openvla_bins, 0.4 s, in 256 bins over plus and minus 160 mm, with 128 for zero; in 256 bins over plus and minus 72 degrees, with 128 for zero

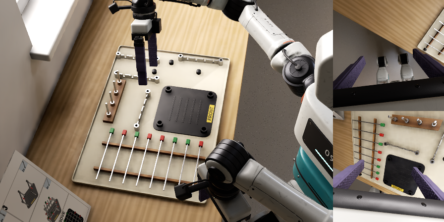R -54 -118 1438, 5 89 46, 19 -46 87, 128. L 116 242 1058, 4 60 80, -44 -71 55, 128. Camera 1260, -4 -60 -80

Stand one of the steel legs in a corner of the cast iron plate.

110 161 126 135 129 120 255 128 128 128 128 128 128 255
